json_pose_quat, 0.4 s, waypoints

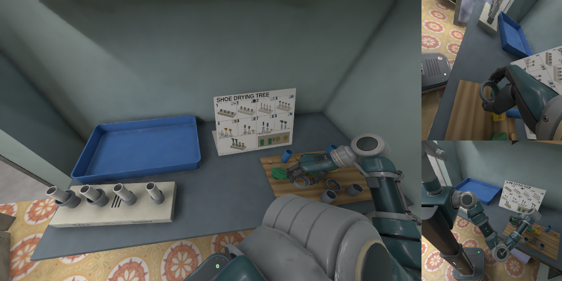R 122 -486 949, -3 5 -100, 76 65 1, 51, tips 15 14 124, 24 80 125, 6 81 125, -10 41 58, -21 41 52. Base. Head -37 48. Camera 111 -53 1476, 53 -40 -75, -60 -80 0
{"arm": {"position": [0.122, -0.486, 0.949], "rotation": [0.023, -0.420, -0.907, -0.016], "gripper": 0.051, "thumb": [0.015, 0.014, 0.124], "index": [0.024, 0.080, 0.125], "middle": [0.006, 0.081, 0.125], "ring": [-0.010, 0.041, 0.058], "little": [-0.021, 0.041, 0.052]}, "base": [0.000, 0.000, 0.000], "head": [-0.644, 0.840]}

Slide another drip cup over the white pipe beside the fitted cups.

{"arm": {"position": [0.215, -0.445, 0.971], "rotation": [0.007, -0.434, -0.901, -0.008], "gripper": 0.036, "thumb": [0.016, 0.029, 0.122], "index": [0.024, 0.073, 0.124], "middle": [0.006, 0.072, 0.124], "ring": [-0.011, 0.043, 0.055], "little": [-0.021, 0.042, 0.051]}}
